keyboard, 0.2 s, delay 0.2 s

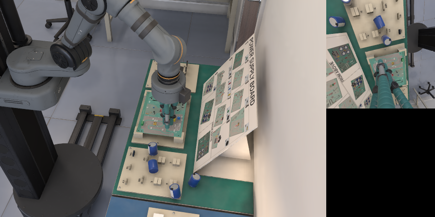R 16 883 760, 0 100 0, -93 0 -36, 6. Base. Camera 1775, 0 73 68, 100 0 0

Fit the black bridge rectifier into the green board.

> d2 f13 w5 x6
